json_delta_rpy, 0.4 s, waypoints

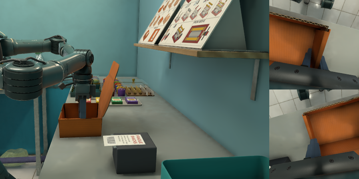R 457 -117 83, 0 0 -100, 3 100 0, 0. L 448 99 22, 0 -2 -100, 1 100 -2, 18. Base. Camera 460 -1040 361, 19 96 -19, 98 -19 4

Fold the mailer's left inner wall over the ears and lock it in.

{"right": {"position": {"x": -0.8, "y": -1.9, "z": -10.7}, "rotation": {"roll": -0.2, "pitch": 0.7, "yaw": 0.1}}, "left": {"position": {"x": 1.2, "y": 2.0, "z": -3.1}, "rotation": {"roll": 0.7, "pitch": 0.1, "yaw": -0.3}, "grip": 0.05}, "base": {"forward": 0.0, "left": -0.1, "turn_left": 0.0}}
